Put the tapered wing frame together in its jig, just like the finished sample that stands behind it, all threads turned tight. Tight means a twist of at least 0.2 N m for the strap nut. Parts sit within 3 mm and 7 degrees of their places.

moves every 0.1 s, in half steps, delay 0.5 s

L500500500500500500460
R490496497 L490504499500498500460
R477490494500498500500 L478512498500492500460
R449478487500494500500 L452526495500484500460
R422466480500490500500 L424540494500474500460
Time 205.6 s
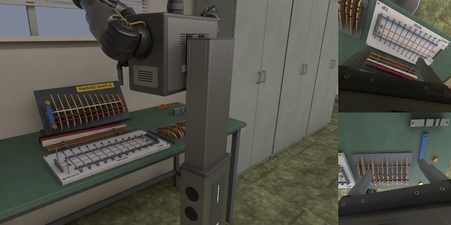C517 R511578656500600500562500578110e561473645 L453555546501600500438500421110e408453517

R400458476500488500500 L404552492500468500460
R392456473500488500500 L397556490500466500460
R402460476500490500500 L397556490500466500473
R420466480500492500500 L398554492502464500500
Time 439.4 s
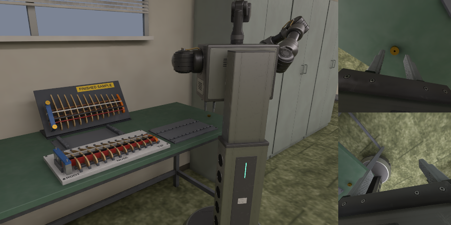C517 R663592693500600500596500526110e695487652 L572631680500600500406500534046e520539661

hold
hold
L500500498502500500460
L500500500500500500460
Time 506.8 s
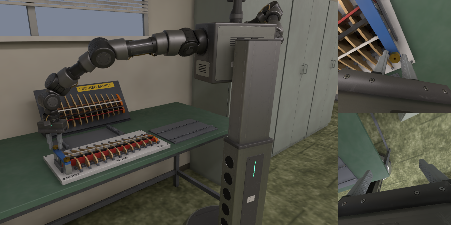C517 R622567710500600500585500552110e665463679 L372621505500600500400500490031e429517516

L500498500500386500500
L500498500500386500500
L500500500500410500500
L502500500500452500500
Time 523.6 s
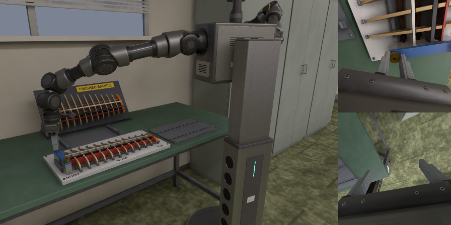C517 R622567710500600500585500552110e665463679 L372621506500600500529500404022e429525517

L500498500500608500500
L500498500500612500500
L500498500500614500500
L500498500500614500500
L500498500502614500500
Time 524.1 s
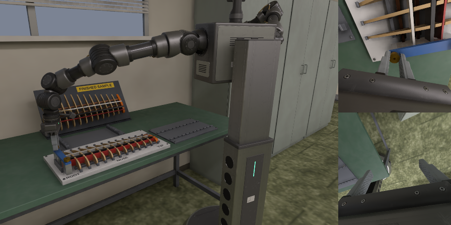C517 R622567710500600500585500552110e665463679 L372621506500600500519500402022e429524517

L500498500502612500500
L500498500500612498500
L502498502500614498500
L502498502500614500500
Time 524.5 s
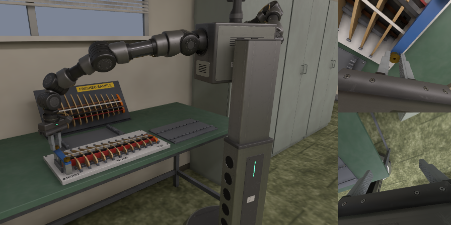C517 R622567710500600500585500552110e665463679 L372621505500600500447500415022e429521516

L502498502502612498500
L502498502502612498500
L502498502502614498500
L504498500500612500500
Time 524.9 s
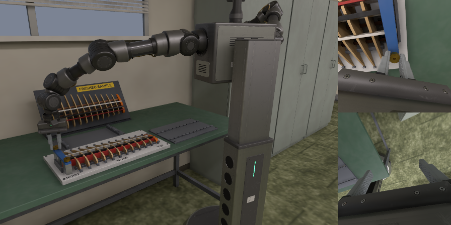C517 R622567710500600500585500552110e665463679 L372621505500600500403500478022e429520515

L504498500500612500500
L504498500500612498500
L504498500500614498500
L504498500500614498500
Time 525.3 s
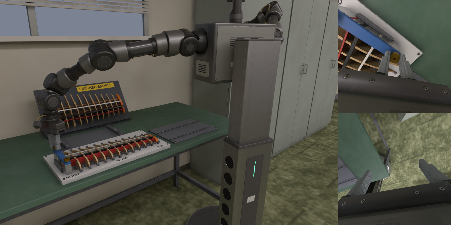C517 R622567710500600500585500552110e665463679 L372621505500600500415500553022e429520516

L504498500500612498500
L504498500500612498500
L504498500500614498500
L504498498500612498500
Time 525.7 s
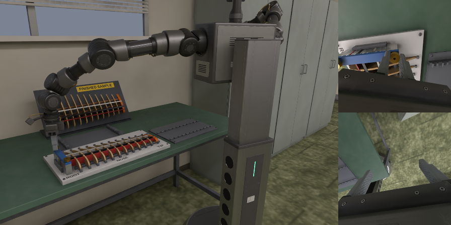C517 R622567710500600500585500552110e665463679 L372621505499600500477500597022e429518515

L502498498500614498500
L502498498500614498500
L502498498500614498500
L502498498500612498500
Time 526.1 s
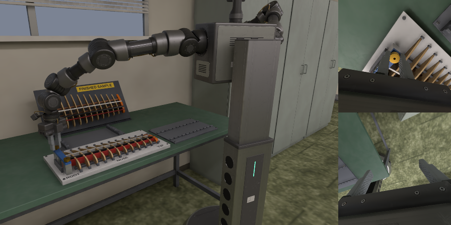C517 R622567710500600500585500552110e665463679 L372621506499600500553500585022e429518515

L500496498500606498500
L500496498500570498500
L500496498500530500500
hold
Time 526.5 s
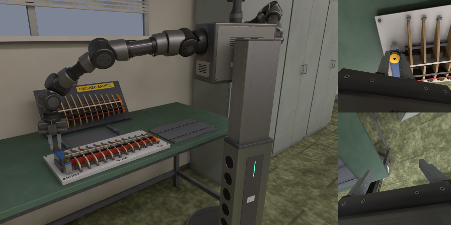C517 R622567710500600500585500552110e665463679 L372621506499600500597501523022e429518515

hold
hold
L500496498500498500510
L500496498500500500509
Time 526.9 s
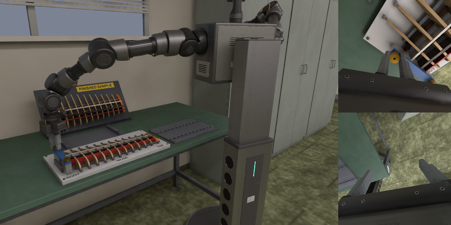C517 R622567710500600500585500552110e665463679 L372621506500600500590500457022e429518516

hold
hold
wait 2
L500502502500476500500
L500502500500434500500
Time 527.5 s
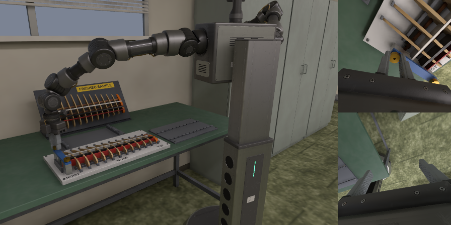C517 R622567710500600500585500552110e665463679 L372621506500600500589500455023e429518516

L500500500498402500500
L500498500498388500500
L502500500500386502500
L502500500500386502500
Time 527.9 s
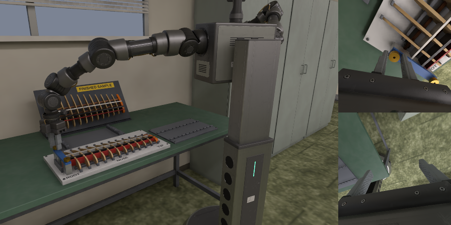C517 R622567710500600500585500552110e665463679 L372621505500600500589500455031e429518515

L500500500500388500500
L500500500500388500500
L500500500500388500500
L500500500500386500500
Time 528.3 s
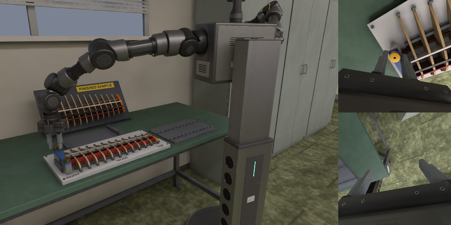C517 R622567710500600500585500552110e665463679 L372621505500600500599500511031e429519516

L500500500500386500500
L502500500498386500500e502494502
L502500500498388502500
L500498502500388502500
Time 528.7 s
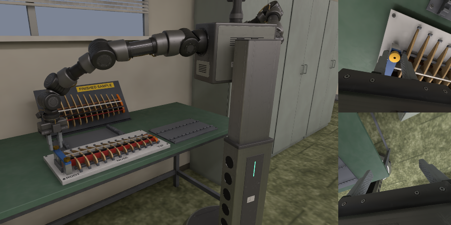C517 R622567710500600500585500552110e665463679 L372621505500600500563500578031e429519516

L500500498500386500500
L500498498500386500500
L502500500498386500500
L500500500498386500500
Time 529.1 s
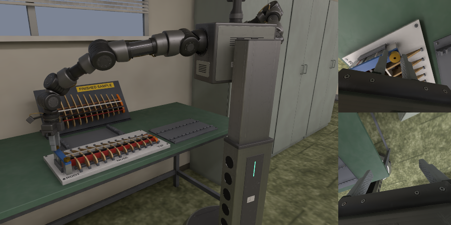C517 R622567710500600500585500552110e665463679 L372621505500600500489500599031e429519516

L500500500500386500500
L500500500500388500500
L502500500500388500500
L502500500500386500500
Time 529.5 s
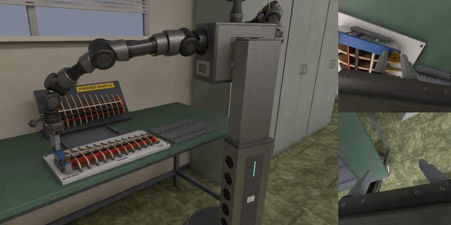C517 R622567710500600500585500552110e665463679 L372621505500600500422500563031e429519516

L500498498498386502500
L500498500498386500500
L502500500500408500500e502502498
L502500500500452500500
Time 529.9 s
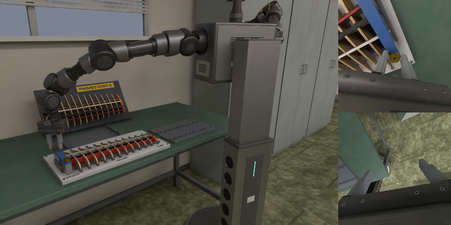C517 R622567710500600500585500552110e665463679 L372621505500600500401500490031e429520516

hold
hold
L500500500500500500469
hold
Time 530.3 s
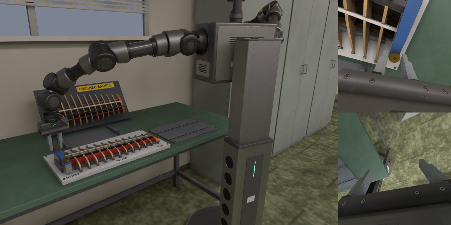C517 R622567710500600500585500552110e665463679 L372621505500600500437500422031e429521516

hold
hold
hold
hold
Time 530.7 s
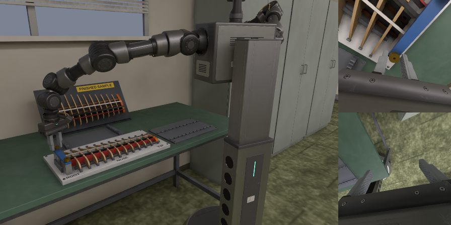C517 R622567710500600500585500552110e665463679 L372621505500600500455500410031e429521516

L500500500500524500500
L500500500500564500500
L500500500502596500500
L500500500502608500500
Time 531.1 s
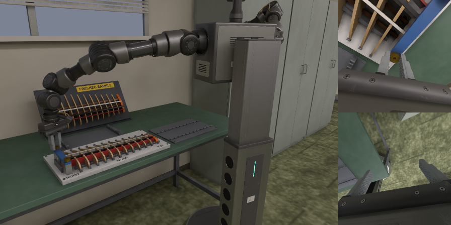C517 R622567710500600500585500552110e665463679 L372621505500600500456500410022e429521516

L500500500500610498500
L502500500500610498500
L502500500500610498500
L502500500502612498500
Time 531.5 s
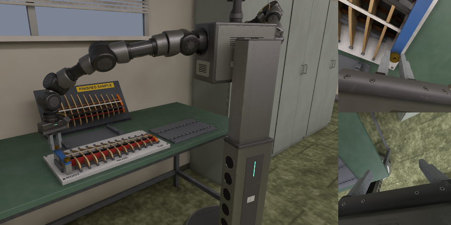C517 R622567710500600500585500552110e665463679 L372621505500600500433500426022e429521516

L502500500502612498500
L502500500500610498500
L502500500500610498500
L502500500500612498500
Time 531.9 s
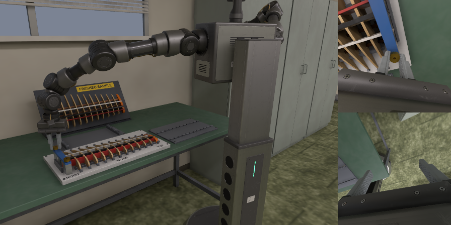C517 R622567710500600500585500552110e665463679 L372621505500600500400500492022e429520516

L502500500500612498500
L504500500500612498500
L504500500500610498500
L504498500500610498500
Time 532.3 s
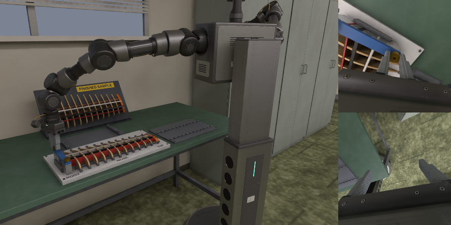C517 R622567710500600500585500552110e665463679 L372621505500600500423500563022e429519516

L504498500500610498500
L502498500500610498500
L502498498500612498500
L502498498500610498500
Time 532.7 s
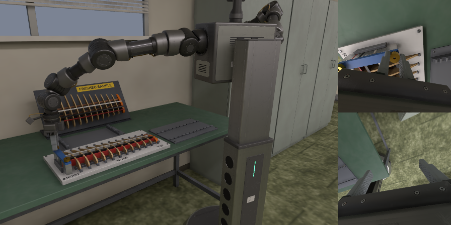C517 R622567710500600500585500552110e665463679 L372621505499600500488500599022e429519516

L502498498500612498500
L502498498500612500500
L502498498500590500500
L502498498500552500500
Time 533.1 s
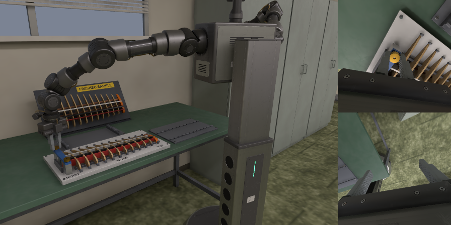C517 R622567710500600500585500552110e665463679 L372621506500600500560500580022e429518516

L500498500
hold
hold
L502498500500504500513
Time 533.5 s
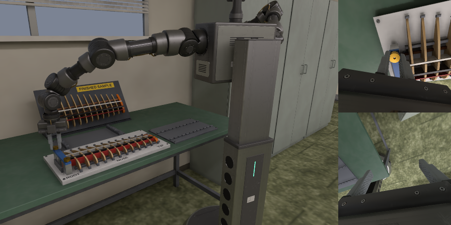C517 R622567710500600500585500552110e665463679 L372621506500600500598500519022e429518516

hold
hold
hold
L500498500
L500488500
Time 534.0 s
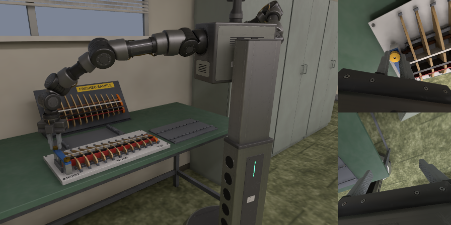C517 R622567710500600500585500552110e665463679 L372621505500600500600500506023e429518516

L502474500500498500500
L512458503500490500500
L523448508500480500500
L535444512500470500500
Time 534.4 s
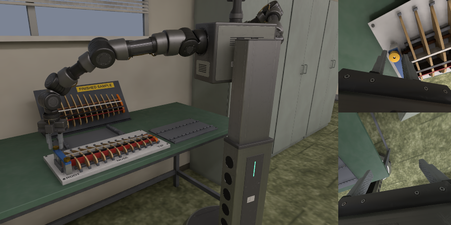C517 R622567710500600500585500552110e665463679 L372621505500600500600500505036e429517515

L543444514500462500500
L547446515500458500500e530448447
L547448515502458498500e531452451
L547448515502460498500e533458453
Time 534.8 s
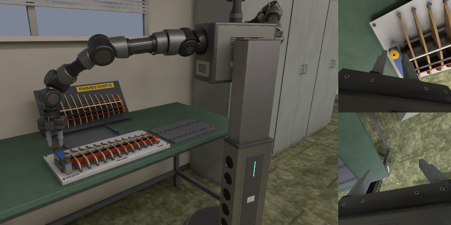C517 R622567710500600500585500552110e665463679 L373616506500600500600500507036e429513513

L547448515500460498500
L547446517500458500500
L547450515500460500500
L541456512500464500500
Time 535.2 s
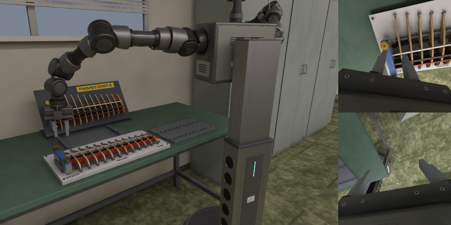C517 R622567710500600500585500552110e665463679 L381605508499600499595501531036e434500503

L533464511500472498500
L523474508500480498500
L514484505500488498500
L506494503500494500500
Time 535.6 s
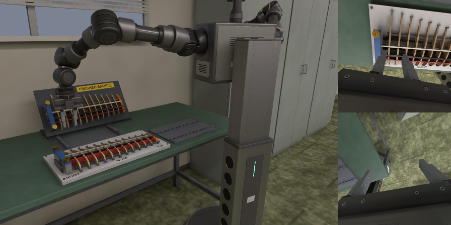C517 R622567710500600500585500552110e665463679 L390595511499600500583500556036e441492494

hold
hold
hold
hold
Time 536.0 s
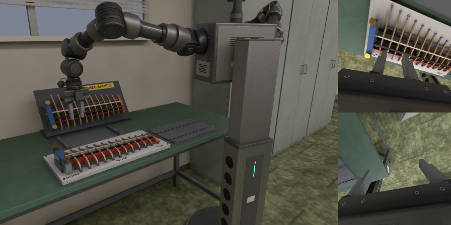C517 R623567710500600500585500552110e665463679 L397587513500600500569500572036e445488489

hold
hold
hold
hold
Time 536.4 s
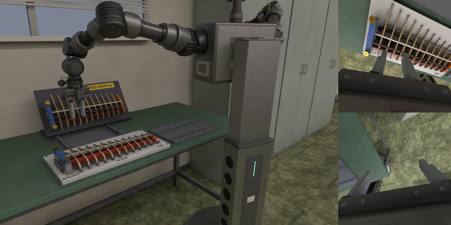C517 R622567710500600500585500552110e665463679 L398586514499600500567500574036e446487489

hold
hold
hold
hold
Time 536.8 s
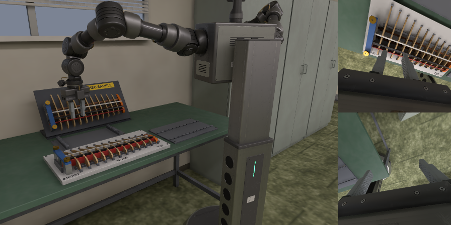C517 R622567710500600500585500552110e665463679 L398587514500600500567500574036e446487489

hold
hold
hold
hold
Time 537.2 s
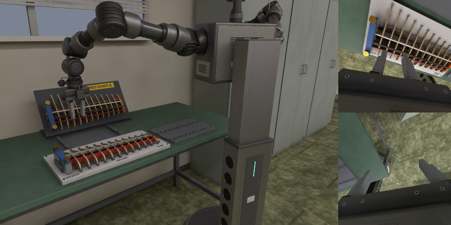C517 R622567710500600500585500552110e665463679 L398587514500600500567500574036e446487489

done
